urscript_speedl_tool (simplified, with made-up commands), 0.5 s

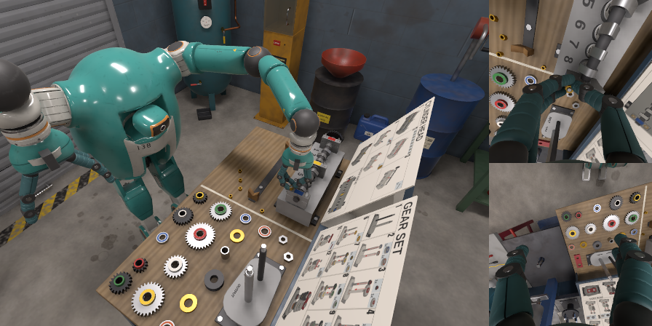R -336 424 347, 0 100 0, 69 0 73, 126, tips 0 -75 146, 12 74 147, -12 74 147. L 157 654 580, -1 100 0, 97 1 -26, 0, tips 0 10 145, 12 -2 144, -12 -13 147. Base. Camera 1629, 1 70 72, 100 -1 0

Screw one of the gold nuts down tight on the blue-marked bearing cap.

right: speedl(in_tool([0.000, 0.000, 0.000, 0.00, 0.00, 0.00]), a=5)
right: rq_move(0)
right: set_thumb([0.000, 0.000, 0.000])
right: set_index([0.000, 0.000, 0.000])
right: set_middle([0.000, 0.000, 0.000])
left: speedl(in_tool([-0.007, 0.011, 0.000, 0.00, 0.00, 2.10]), a=5)
left: rq_move(255)
left: set_thumb([0.000, -0.002, -0.001])
left: set_index([0.000, 0.002, -0.001])
left: set_middle([0.000, 0.000, 0.000])
set_base([0.000, 0.000, 0.000])
